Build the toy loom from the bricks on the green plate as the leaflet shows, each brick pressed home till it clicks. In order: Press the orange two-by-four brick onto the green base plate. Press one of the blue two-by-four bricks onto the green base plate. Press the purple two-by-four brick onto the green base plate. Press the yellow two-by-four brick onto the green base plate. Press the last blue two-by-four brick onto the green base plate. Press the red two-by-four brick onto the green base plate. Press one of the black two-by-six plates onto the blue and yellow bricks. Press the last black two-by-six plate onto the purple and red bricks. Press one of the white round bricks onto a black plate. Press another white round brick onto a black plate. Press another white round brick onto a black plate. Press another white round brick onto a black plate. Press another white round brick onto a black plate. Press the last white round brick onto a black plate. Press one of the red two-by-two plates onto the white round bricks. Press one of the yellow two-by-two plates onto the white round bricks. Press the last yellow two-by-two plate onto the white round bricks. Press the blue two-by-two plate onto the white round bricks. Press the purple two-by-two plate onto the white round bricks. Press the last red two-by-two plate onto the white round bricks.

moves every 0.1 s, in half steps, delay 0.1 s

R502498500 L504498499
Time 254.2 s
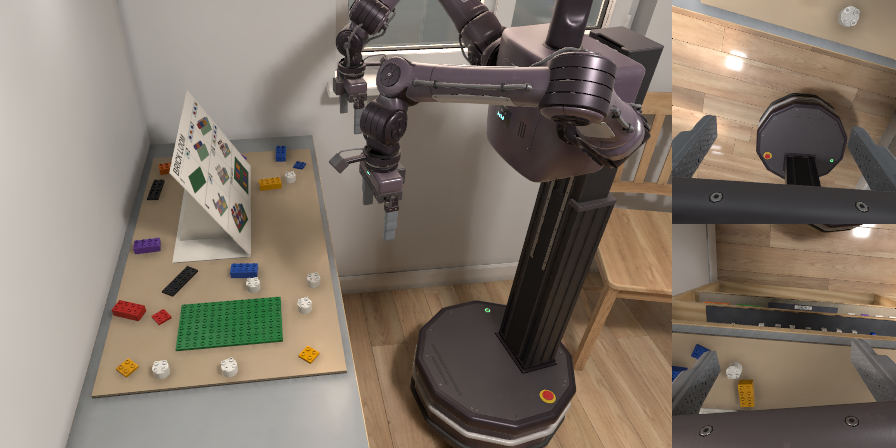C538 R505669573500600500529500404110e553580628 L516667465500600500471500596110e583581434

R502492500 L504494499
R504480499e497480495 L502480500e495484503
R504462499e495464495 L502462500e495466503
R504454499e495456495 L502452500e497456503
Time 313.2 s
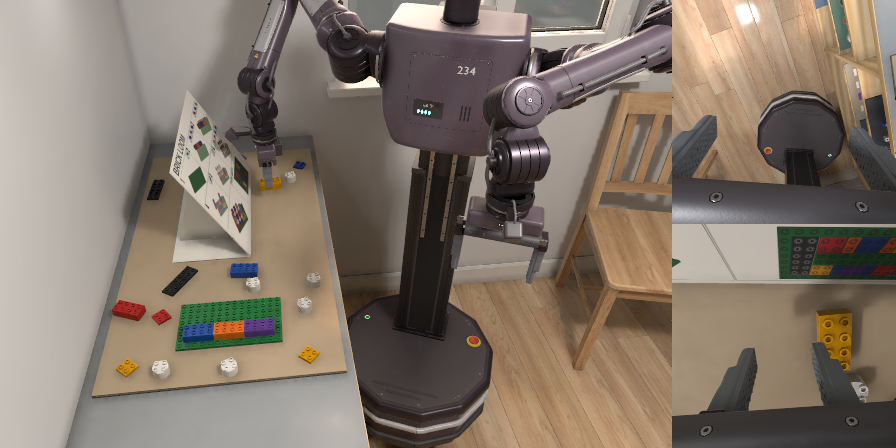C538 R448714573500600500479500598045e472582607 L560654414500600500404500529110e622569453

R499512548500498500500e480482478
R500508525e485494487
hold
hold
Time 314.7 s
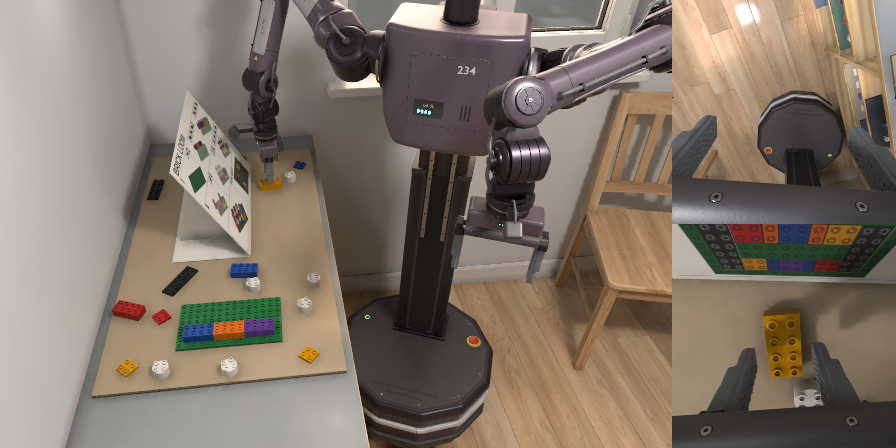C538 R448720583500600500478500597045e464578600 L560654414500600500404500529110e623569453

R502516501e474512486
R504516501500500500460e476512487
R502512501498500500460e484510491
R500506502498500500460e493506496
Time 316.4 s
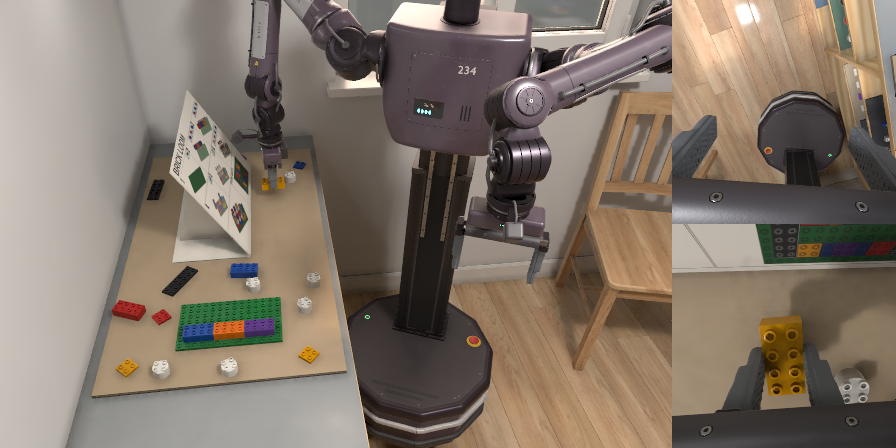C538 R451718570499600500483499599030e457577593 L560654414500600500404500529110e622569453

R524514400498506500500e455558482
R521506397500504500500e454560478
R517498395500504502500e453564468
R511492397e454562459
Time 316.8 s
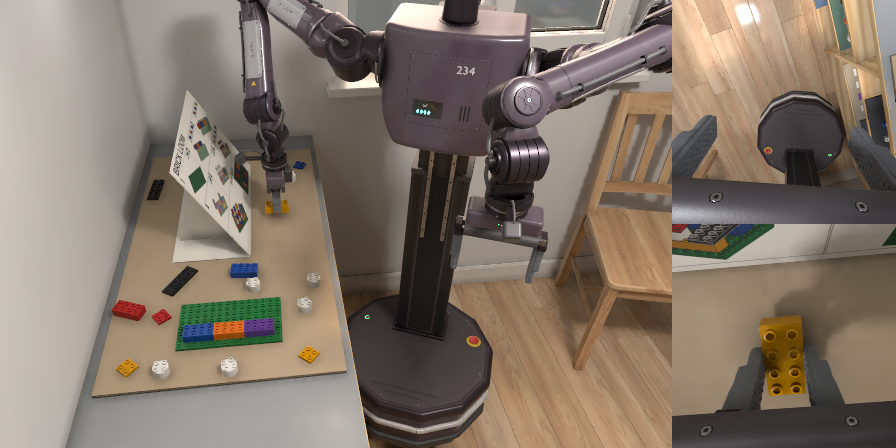C538 R456722548498600500488500599030e447589589 L559654414500600500404500529110e623569453

R507488398500502500500e456562453
R503484399500502498500e461564447
R499482398
R491482399
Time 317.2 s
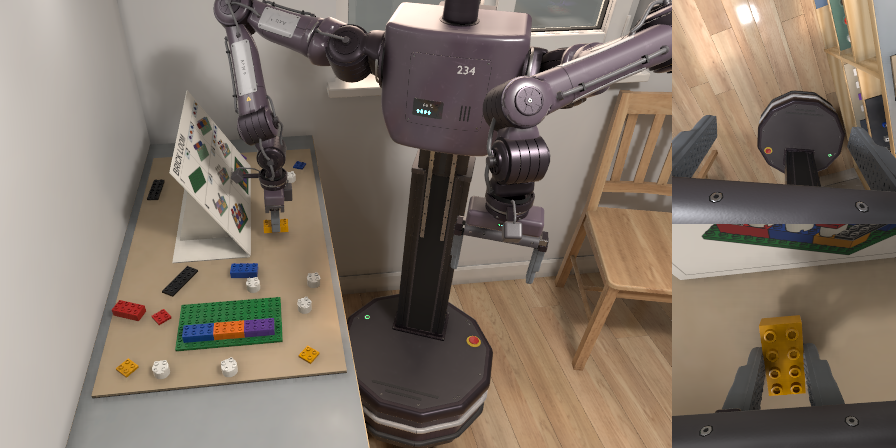C538 R457720525499600500490500599030e437602579 L559654414500600500404500529110e623569453

R487482400501502498500
R481484402
R473486402500500498500
R466490405500500498500
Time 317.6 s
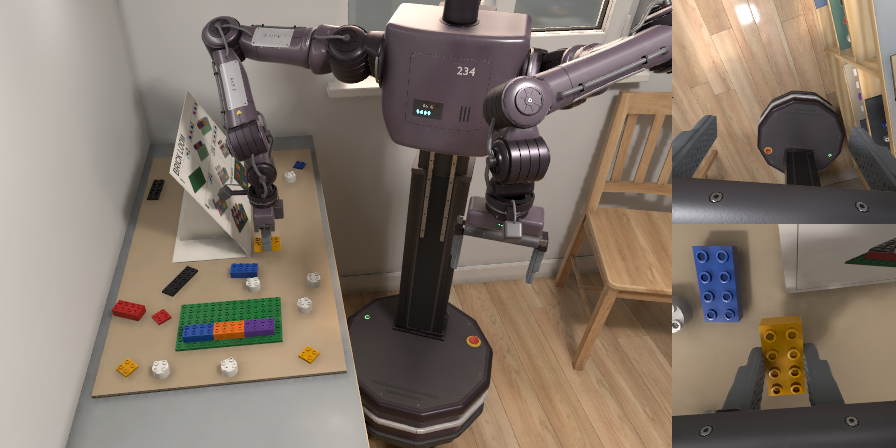C538 R453716502500600500491500600030e431614565 L559654414500600500404500529110e623569453

R458492407500502498500
R449496411e497524427
R444498417500500500500
R440500418
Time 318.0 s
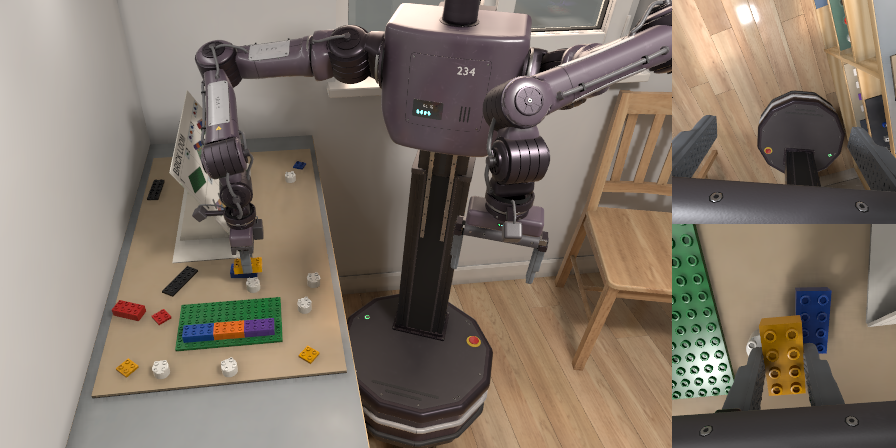C538 R443715482502600501491500600030e429621550 L559654414500600500404500529110e623568453

R437504422499498502500
R436508427
R440512438499498504500
R455518455499496504500
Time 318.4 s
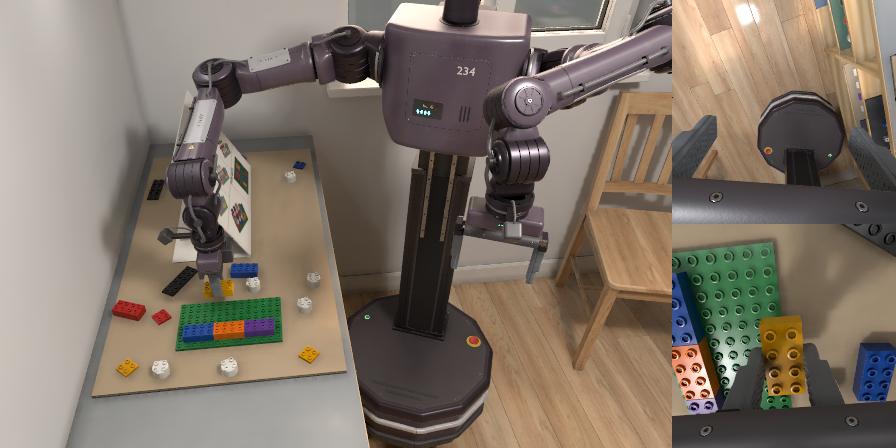C538 R428716464502600500490500600030e431625534 L559654414500600500404500529110e623568453

R471520472
R487510489
R498502499
hold
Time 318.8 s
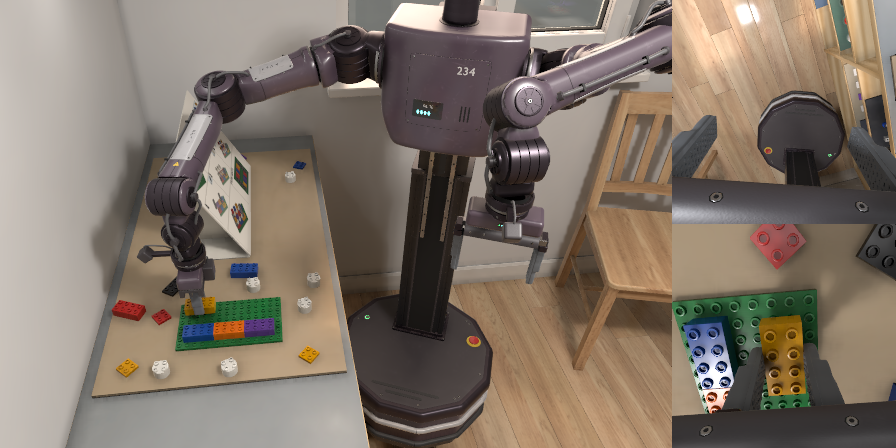C538 R421720457501600500489500599030e433628526 L559654414500600500404500529110e623568453

hold
R500504502
R500510502
R503510503
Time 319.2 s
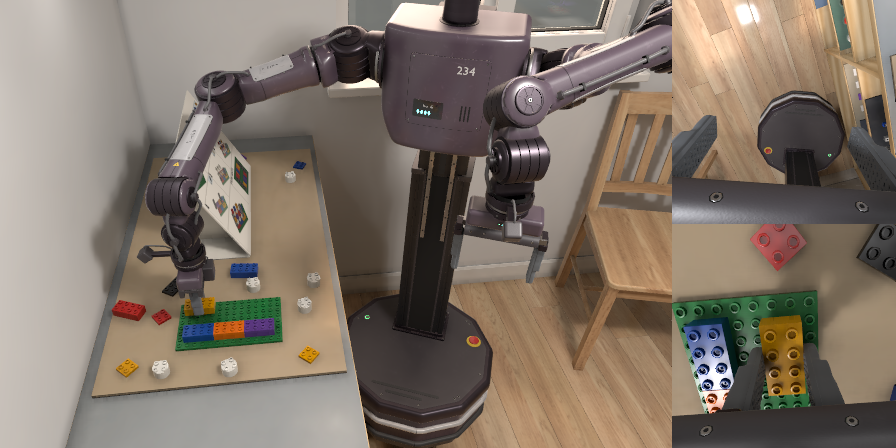C538 R421721457500600500489500599030e433628526 L560654414500600500404500529110e623568453

R503506503
R503506503
R503506503
hold
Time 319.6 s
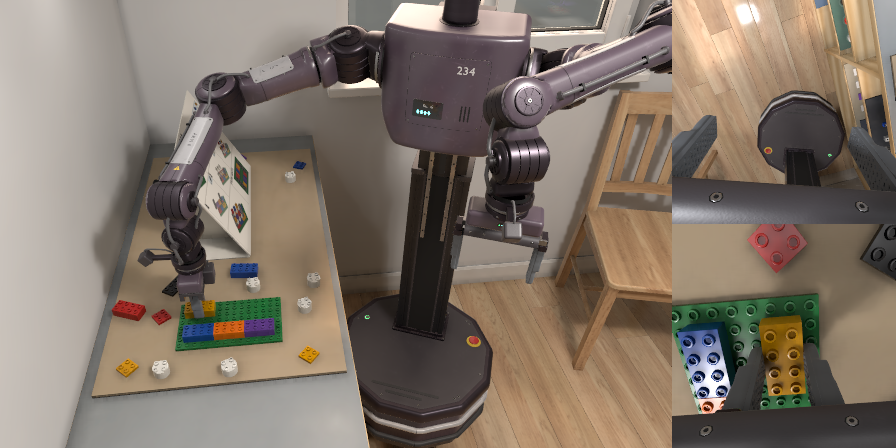C538 R420723457500600500489500599031e434629525 L559654414500600500404500529110e623568453

hold
hold
R505500503
R505496503
R504500501
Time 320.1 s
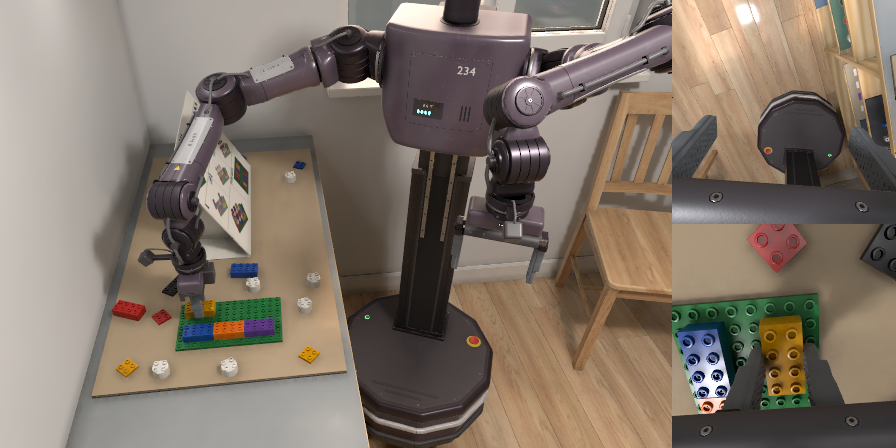C538 R421723457500600500489500599030e434629525 L560654414500600500404500529110e623568453

R502504501
hold
R502504501
hold
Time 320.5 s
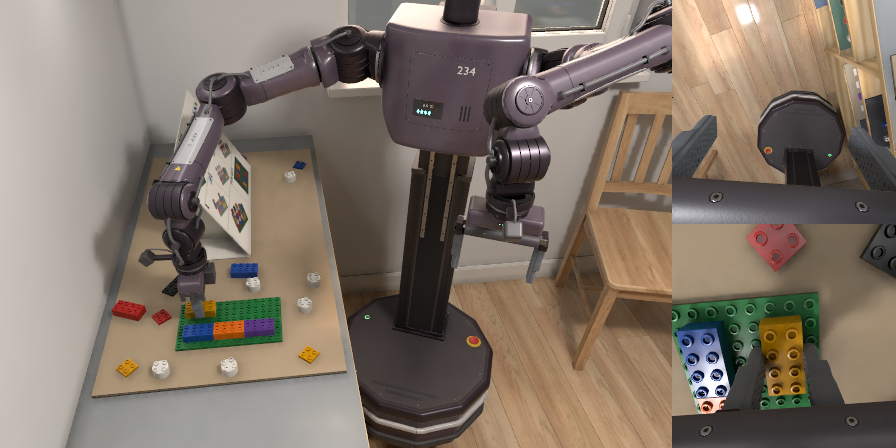C538 R421723457500600500489500599030e434629525 L560654414500600500404500529110e623568453

hold
R502510501
R502516501
R502522501
R502528501
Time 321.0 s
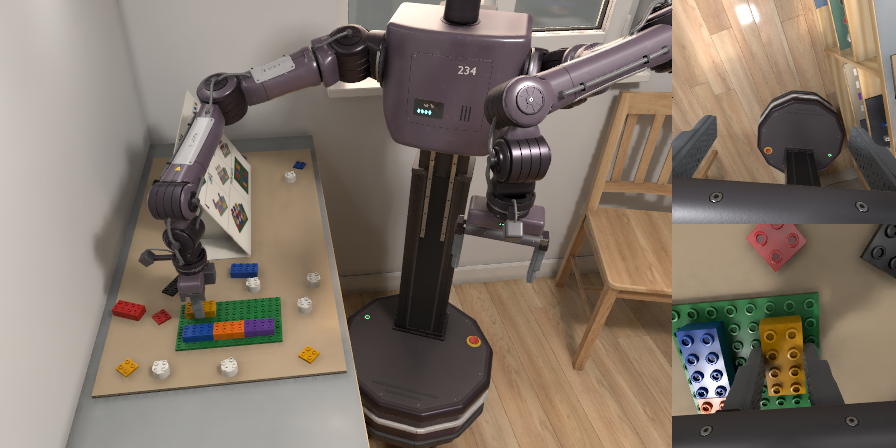C538 R421723457500600500489500599030e434629525 L560654415500600500404500529110e623568453

hold
hold
R502512501
R502502501500500500515
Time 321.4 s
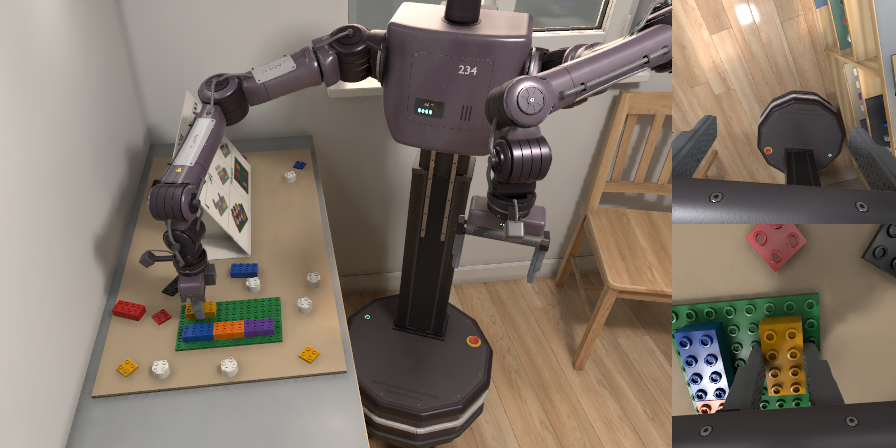C538 R421724457500600500489500599030e434629524 L560654415500600500404500529110e623569453

R502500501
hold
R502498501
hold
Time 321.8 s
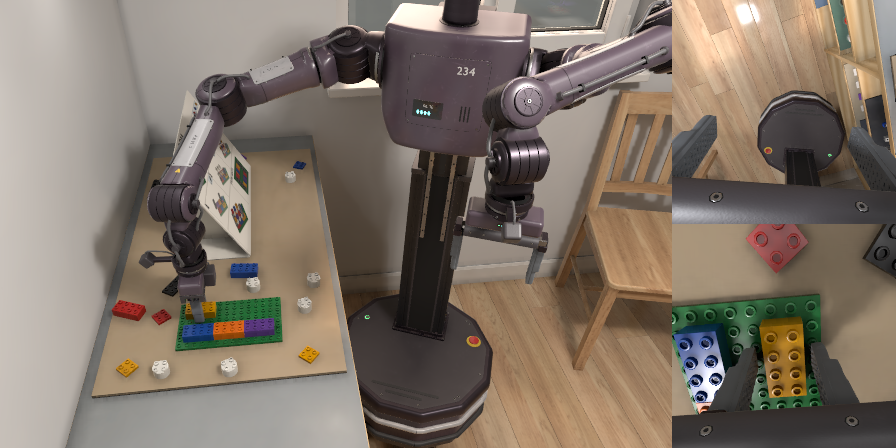C538 R421724457500600500489500599046e434629525 L559654414500600500404500529110e623569453

hold
hold
hold
hold
R502478501
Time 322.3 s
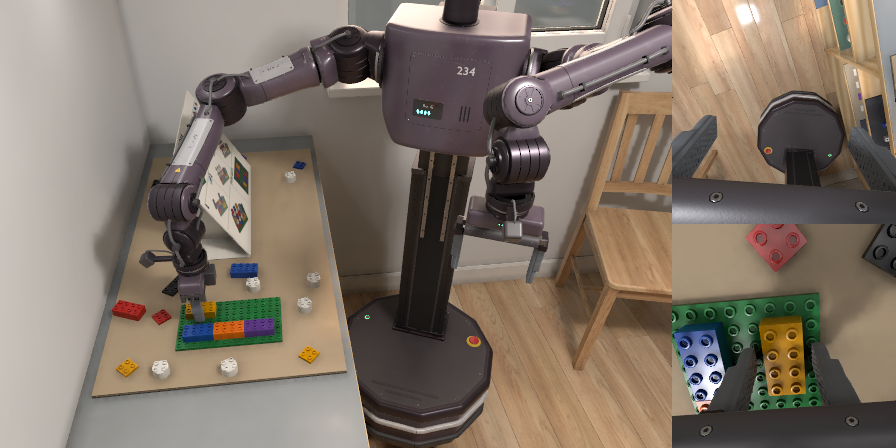C538 R421724457500600500489500599045e434629525 L559654414500600500404500529110e623568453

R505460505
R517456527500502500500
R530464550500504500500
R539474569500506500500e483478561
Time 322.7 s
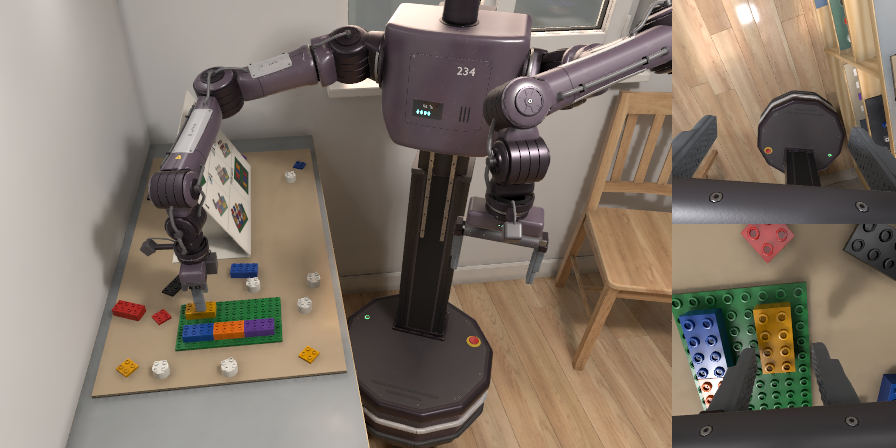C538 R423717460500600500490500599045e432627529 L559654414500600500404500529110e623568453

R545486578502506500500
R548494581502506500500
R547500579500506498500
R543504572500506498500
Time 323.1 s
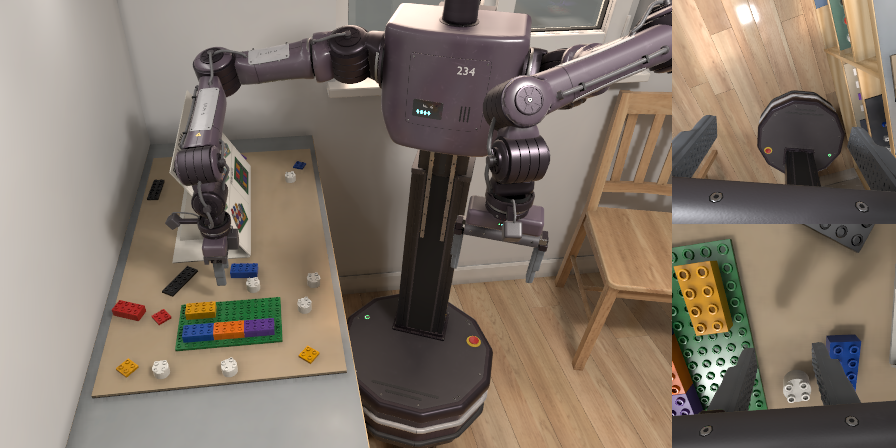C538 R433714477500600500494500600045e430622545 L559654414500600500404500529110e623568453

R540506565500504500500
R530508549500502500500
R520510532502502500500
R510506516
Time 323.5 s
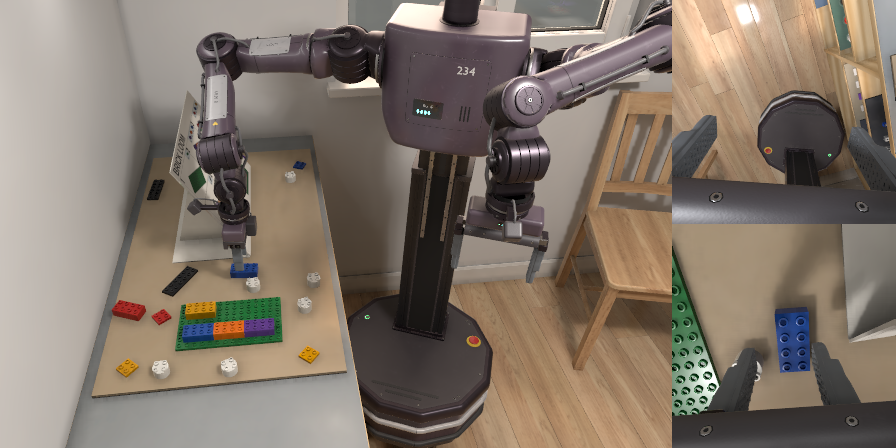C538 R440716489500600500497500600045e430618556 L560654414500600500404500529110e623569453

R506502507
hold
R502498501
hold
hold
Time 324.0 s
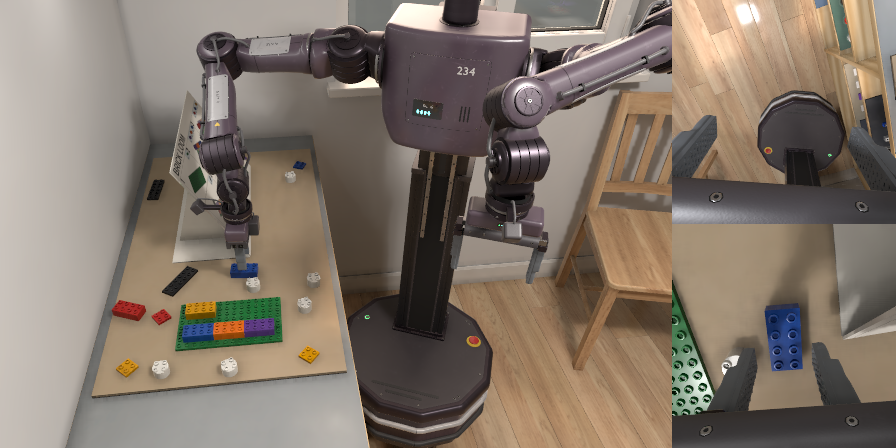C538 R441717490500600501498499600045e430618557 L559654414500600500404500529110e623569453

R500518502498502500500
R499538502
R501538504
R500526502500500500460
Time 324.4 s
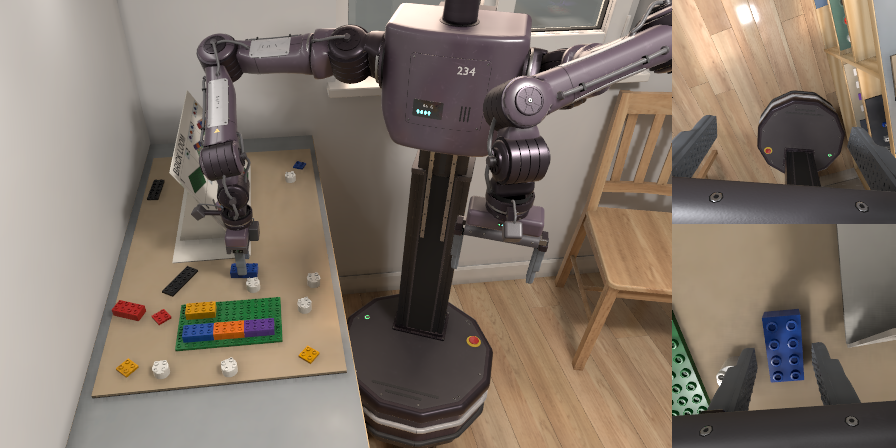C538 R440722491500600500499500600045e430619556 L560654414500600500404500529110e623569453

R502514501500500500460
R502506501498500500460
R502500501498500500460
R502498501500500500469
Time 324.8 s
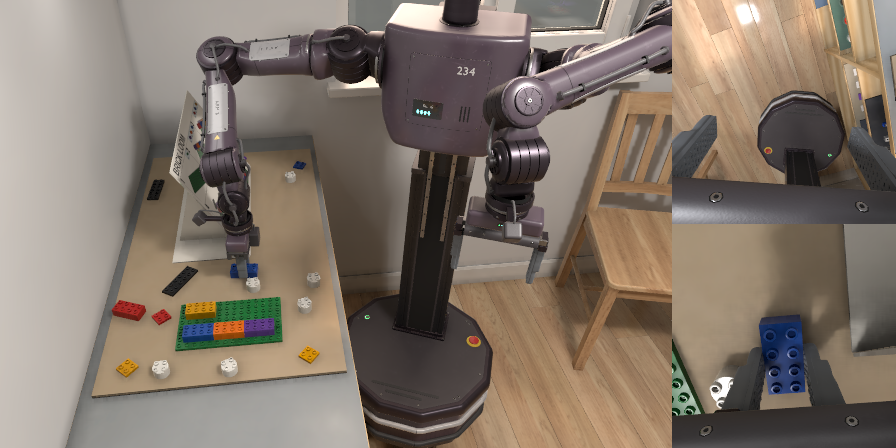C538 R440725491500600499499501600031e430620555 L559654414500600500404500529110e623569453

hold
hold
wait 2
R502482501
R502466501
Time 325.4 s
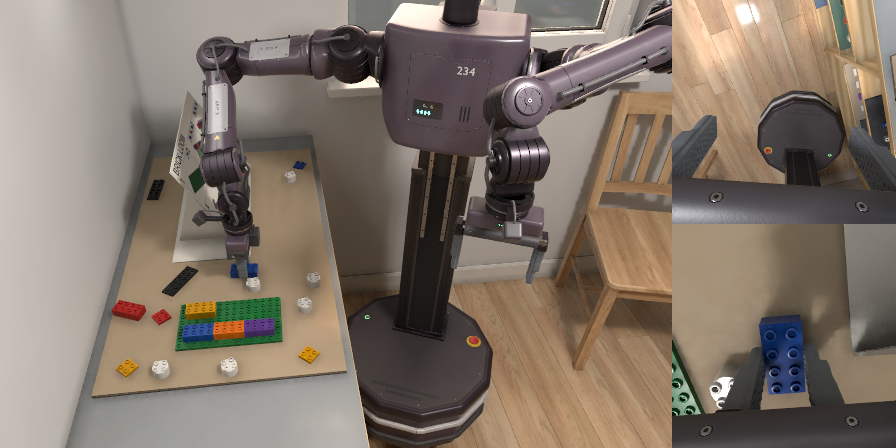C538 R440725491500600500499500600030e430620555 L559654414500600500404500529110e623569453

R500458502
R501458498
R499466469502498500500
R498476437502494500500
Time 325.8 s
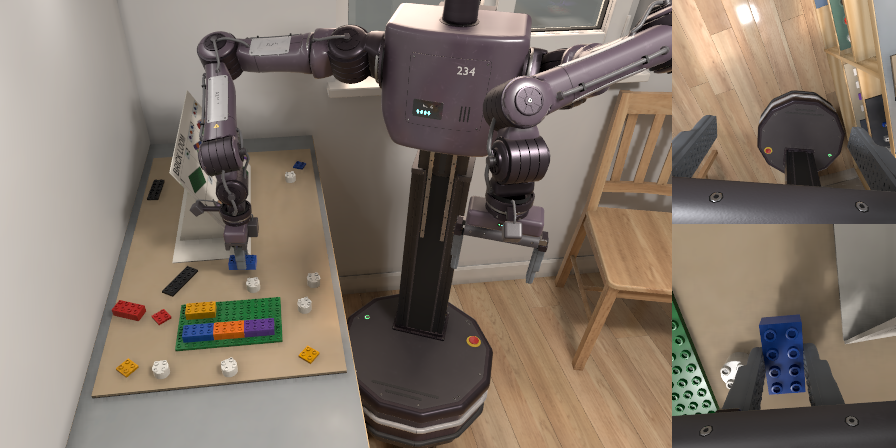C538 R440717490500600499499501600030e430618558 L560654414500600500404500529110e623569453

R495484415500492502500
R495494407500492502500e504524413
R494500411500492500500
R494502421498492500500
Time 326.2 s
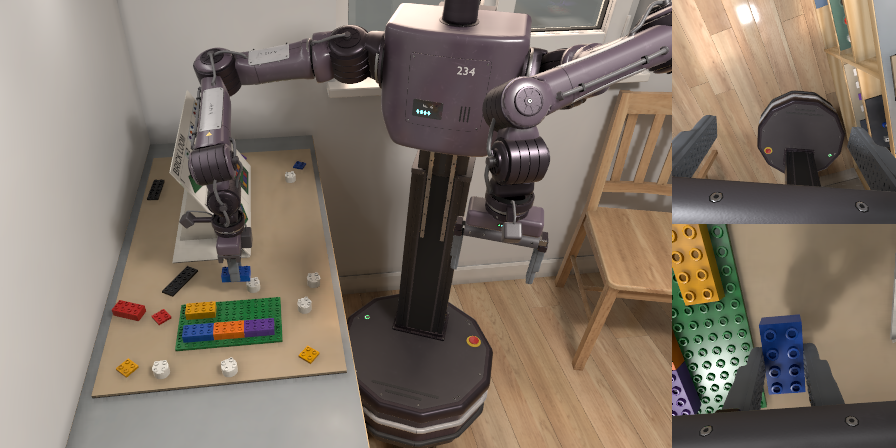C538 R438714473500600501494499600030e430623543 L559654414500600500404500529110e623569453

R497508443498494500500
R500510463
R500506482499498502500
hold
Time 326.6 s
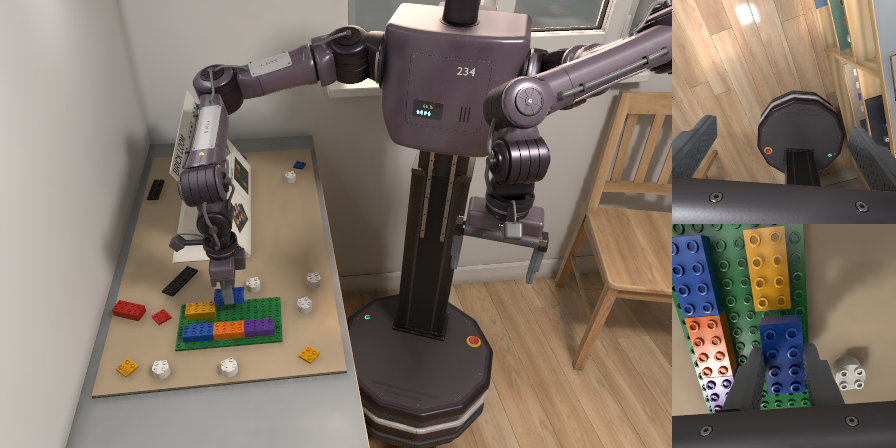C538 R437716460501600500489500599030e432626530 L559654414500600500404500529110e623568453

R502498501500500500500
hold
hold
R504506501
R505516503
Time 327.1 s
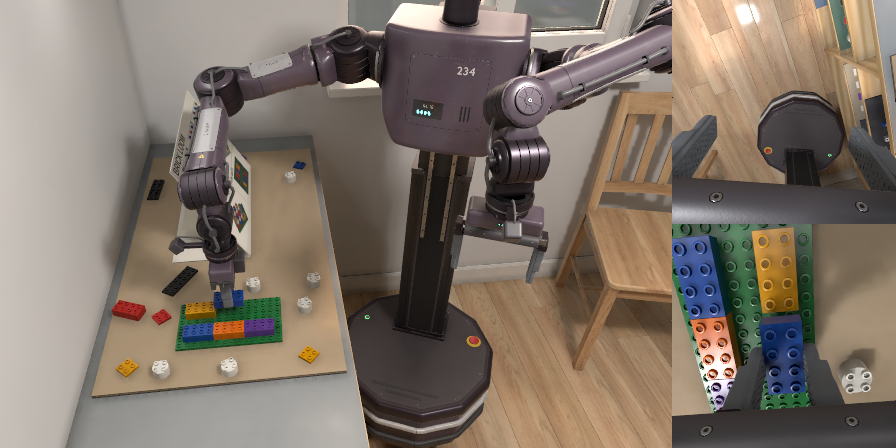C538 R437716459500600500489500599030e432627529 L559654414500600500404500529110e623568453

R503520503
R502520501
R502516501
R500512502
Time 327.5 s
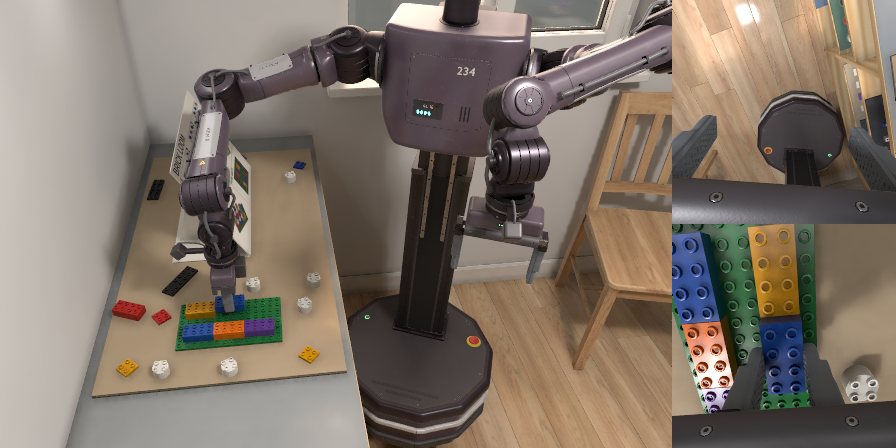C538 R437721459500600500489500599030e433628529 L559654414500600500404500529110e623568453

R500508502
R500506502
hold
hold
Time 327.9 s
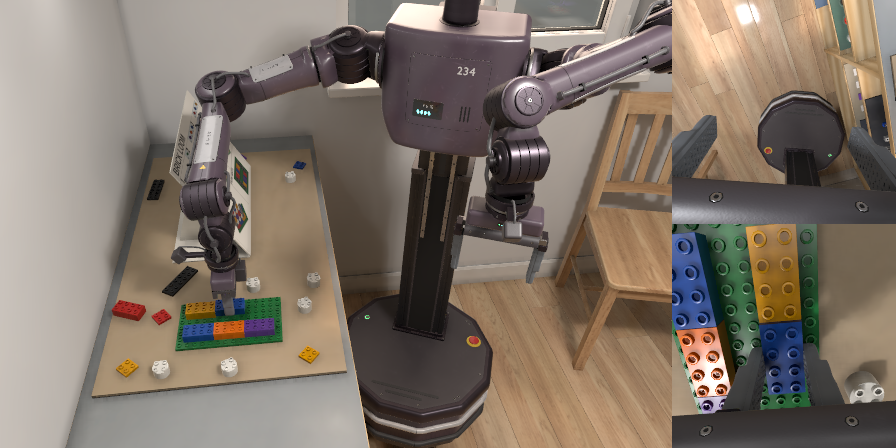C538 R437723459500600500489500599030e433629528 L560654414500600500404500529110e623568453

hold
R503510503
R503516503
R503522503
R503526503
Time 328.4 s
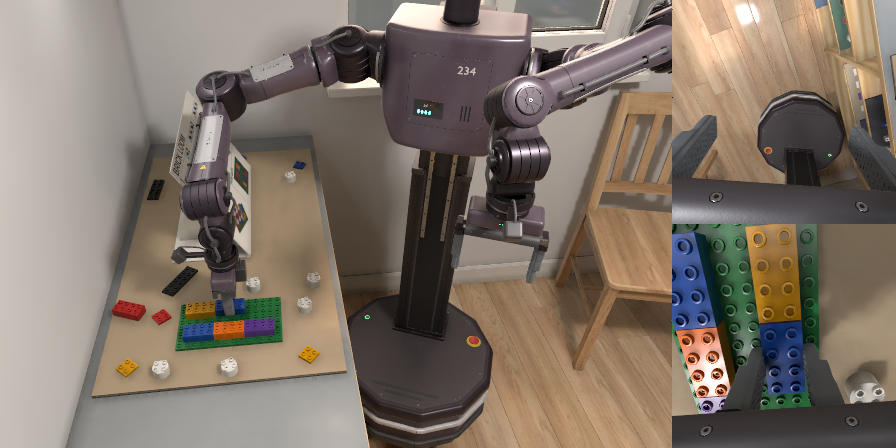C538 R437723459500600500489500599030e433629528 L560654415500600500404500529110e623568453

R503524503
hold
hold
R503510503
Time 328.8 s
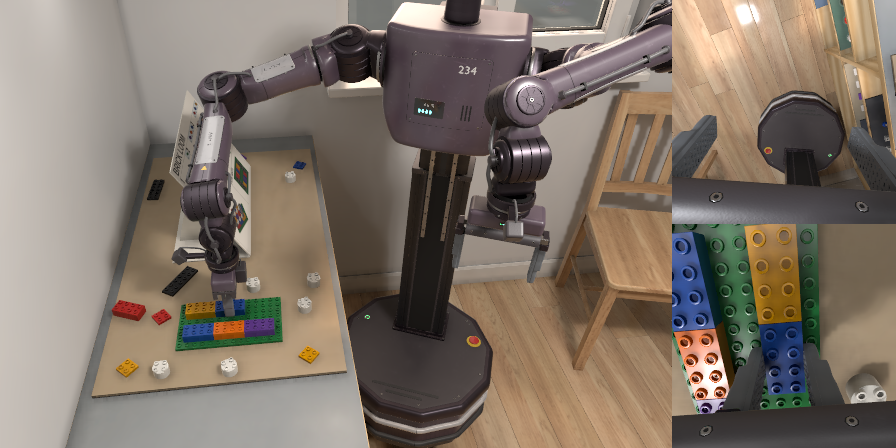C538 R437724459500600500489500599030e433630528 L560654415500600500404500529110e623569453

R503500503502500500515
R503498503
R503498503500500500500
hold
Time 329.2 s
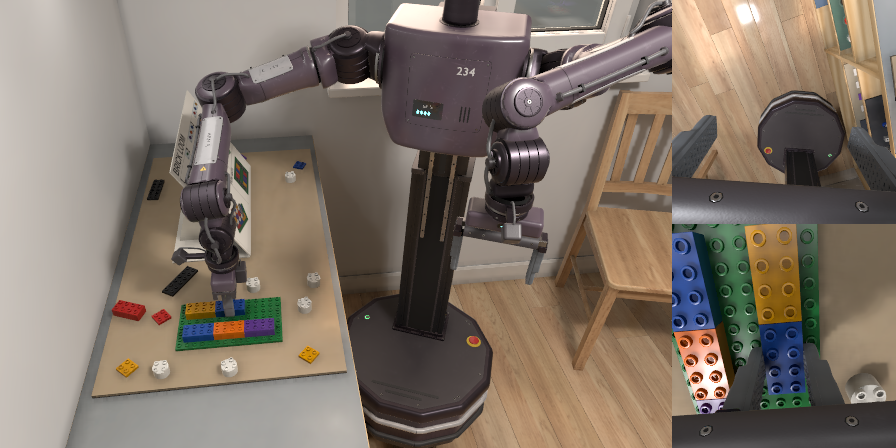C538 R437723459500600500489500599030e433629528 L559654414500600500404500529110e623569453

hold
hold
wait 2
R502480501
R496462501
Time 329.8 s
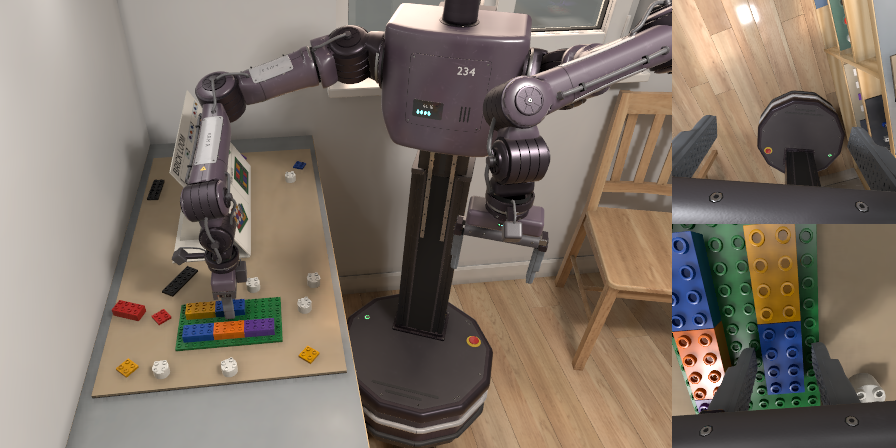C538 R437724459500600500489500599045e433629528 L559654414500600500404500529110e623568453

R469456499499506506500
R440460498499514515500
R413472498499518521500
R399486499499520523500
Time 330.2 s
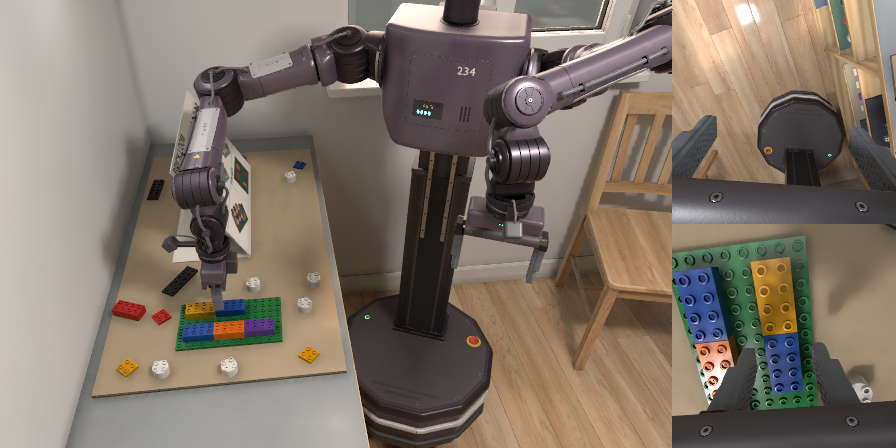C538 R430715459495600500494500600045e432626529 L560654414500600500404500529110e623568453

R397494499499520521500
R397496499501520522500e507494476
R397496499501520522500
R399496499503520522500
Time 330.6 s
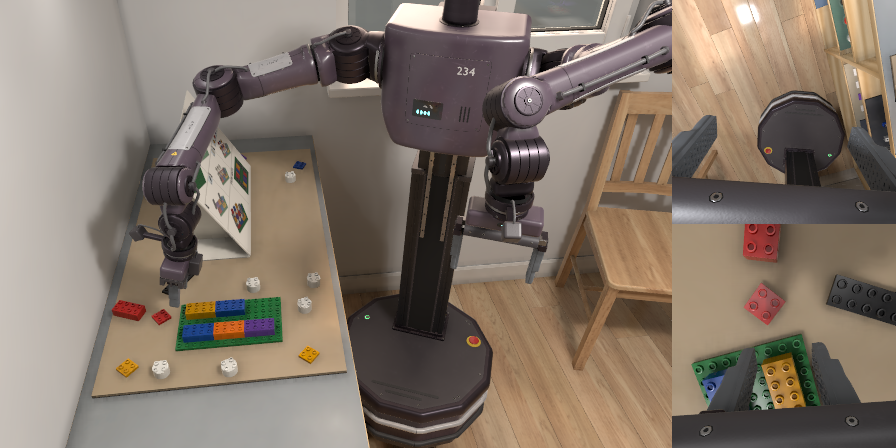C538 R407714459479598502509500600045e432625527 L559654414500600500404500529110e623569453

R404500502503518522500
R414502502503516520500
R434506501502512516500
R457508502503508512500
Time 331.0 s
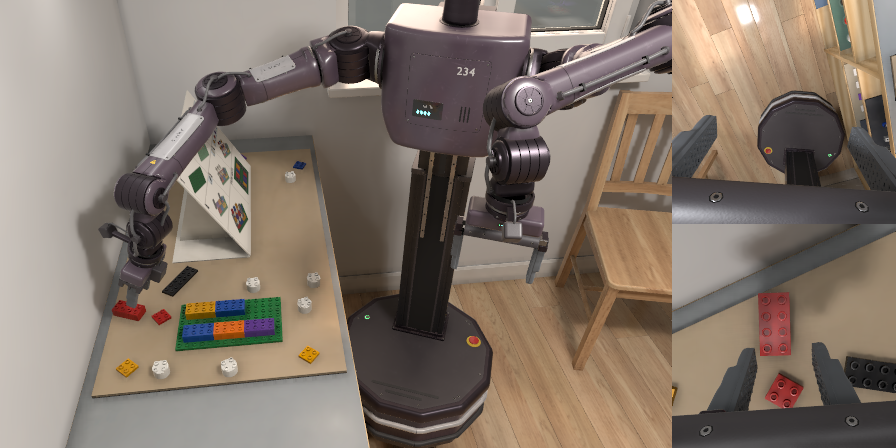C538 R385714459465593509523500597045e435626518 L559654414500600500404500529110e623568453

R482504502501504506500
R498500500
hold
hold
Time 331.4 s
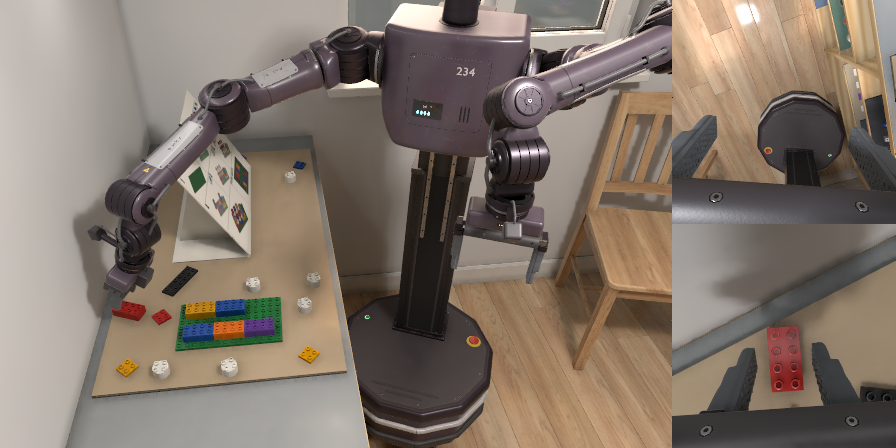C538 R379716459461592511527500596045e438627514 L559654414500600500404500529110e623568453

R503496503
hold
R506502501499500496500
R514512499495500487500
R518518498494500481500
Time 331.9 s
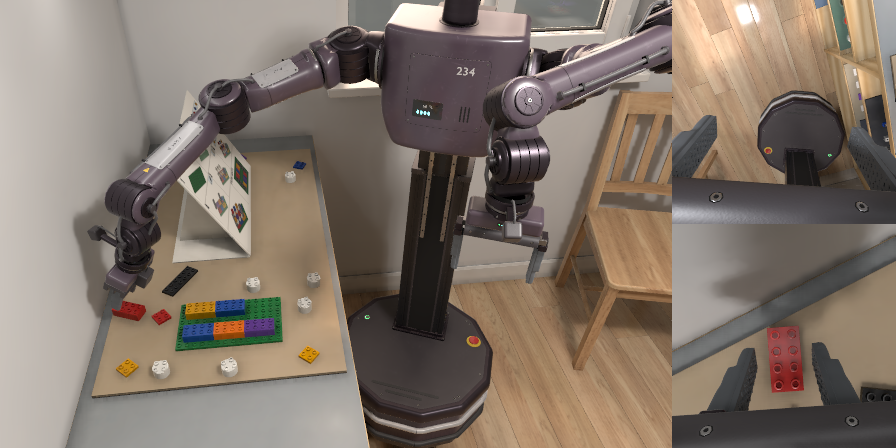C538 R379716459462592511527500596045e438627513 L559654414500600500404500529110e623568453

R518518500495500479500
R516518500496500482500
R511516502
R507514503
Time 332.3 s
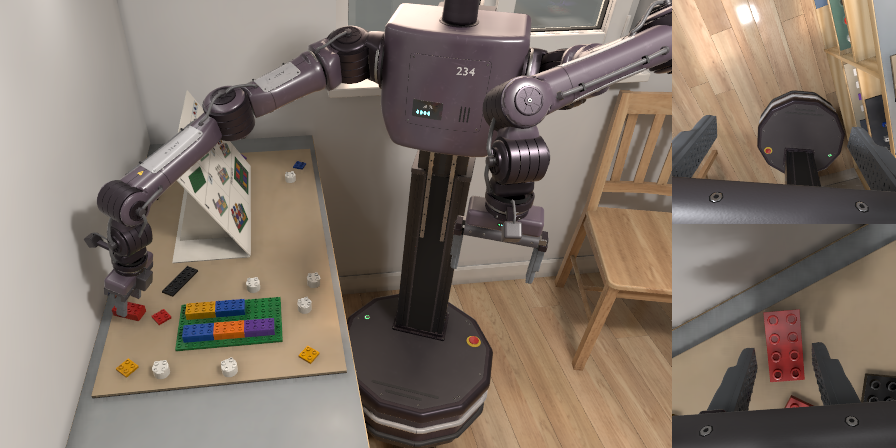C538 R382721458476597507527500596045e441629509 L559654414500600500404500529110e623568453

R505514505
R505512505500500500460
R505508505500500500460
R505502505500500500460
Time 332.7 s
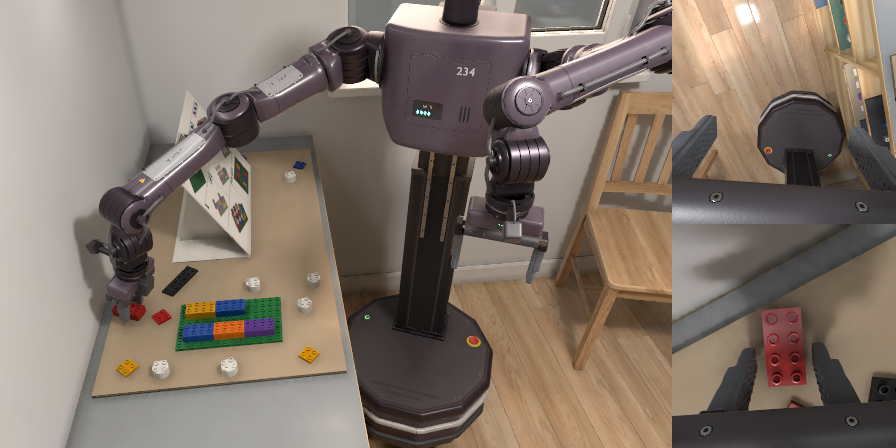C538 R382725458477597507527500596045e443632506 L559654414500600500404500529110e623568453

hold
R505496505498500500461
hold
hold
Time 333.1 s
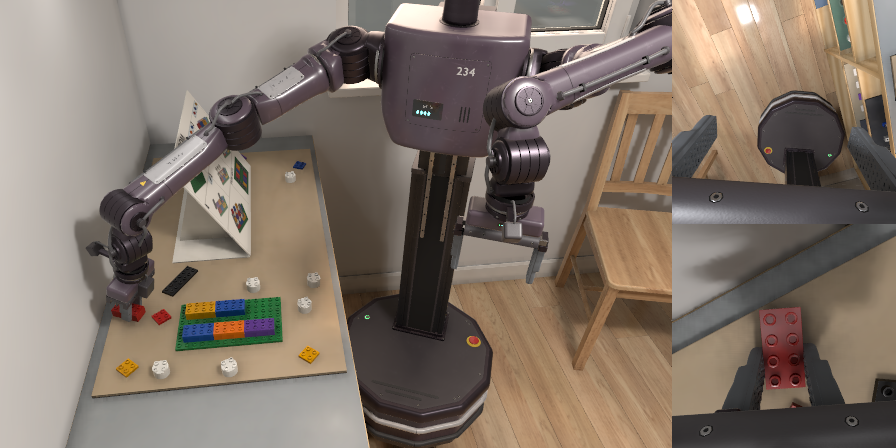C538 R382725457477597506527500596031e444632506 L560654414500600500404500529110e623568453

hold
hold
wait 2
R505478505
R505462505
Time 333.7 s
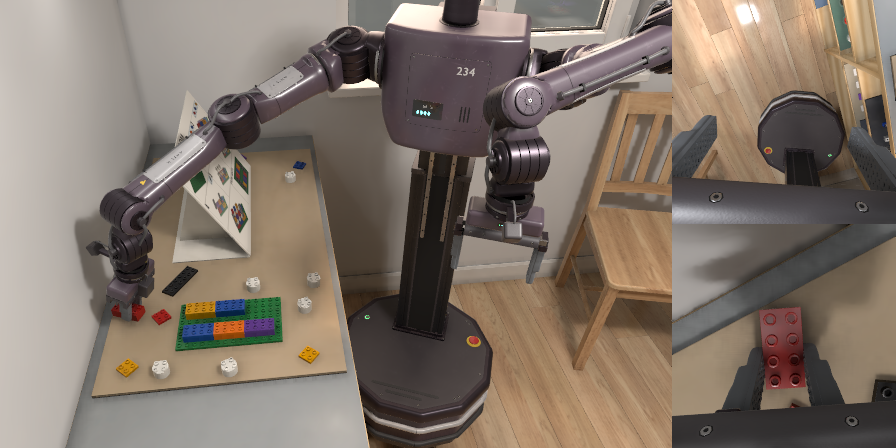C538 R382725458477597506527500596031e443632506 L559654414500600500404500529110e623568453

R505456505
R512458506
R536466506502496500500
R561474506502490500500
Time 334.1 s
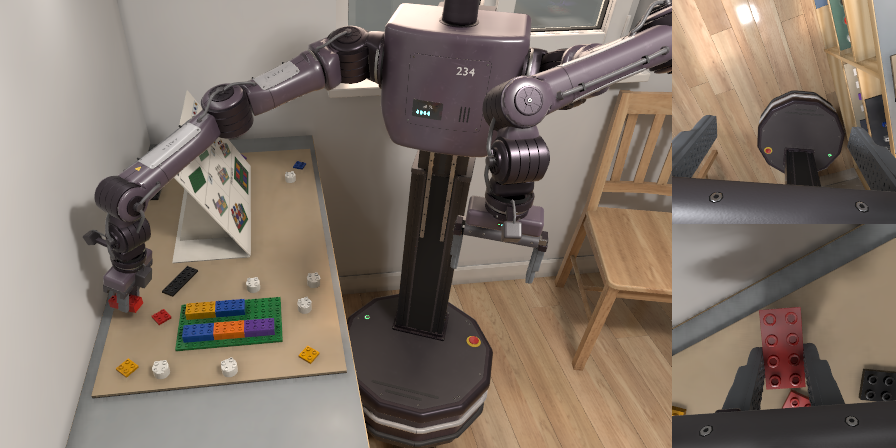C538 R382717458477597506527500596031e439628512 L559654414500600500404500529110e623568453

R582482508500486500500
R598490508500486500500
R609496508500484500500
R612498507500484500500
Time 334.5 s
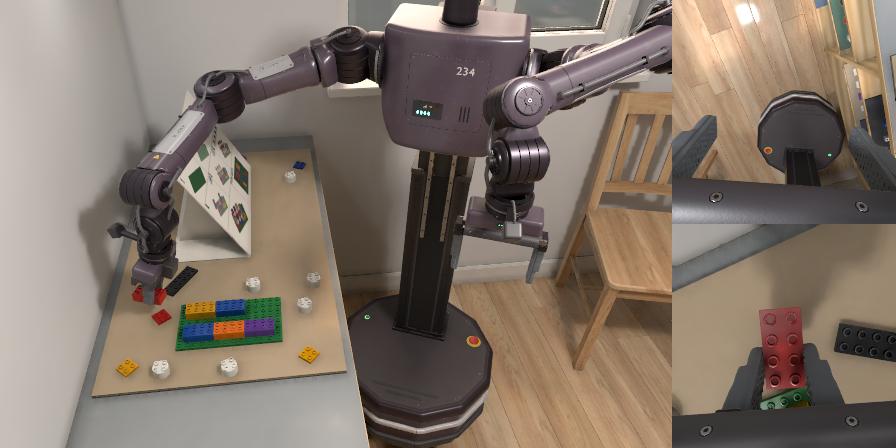C538 R398714459476597505518500598031e433626524 L559654414500600500404500529110e623569453

R612498507500484498500e496498511
R610498507500484498500e499484494
R612498507500482500500e500476484
R613498509502482500500e504474472
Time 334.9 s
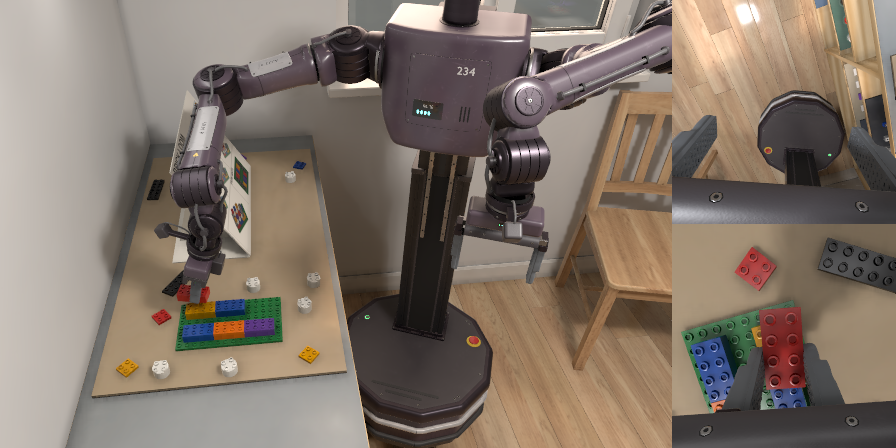C538 R423714460475597501506500600031e432625529 L560654414500600500404500529110e623569453

R609500508501484498500e507478468
R600502507500486498500e513476458
R586508507500488500500e511476458
R563510506500490500500e512486464
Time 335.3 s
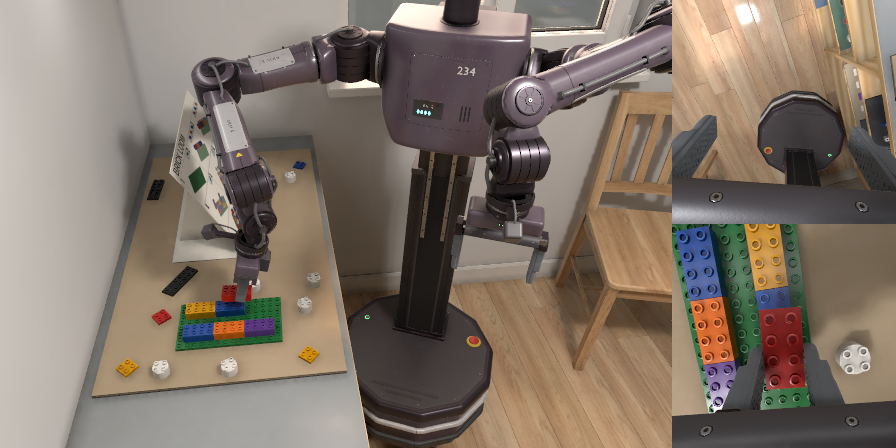C538 R446714461476597498494500600031e433619523 L560654414500600500404500529110e623568453

R538510504
hold
hold
R500498502
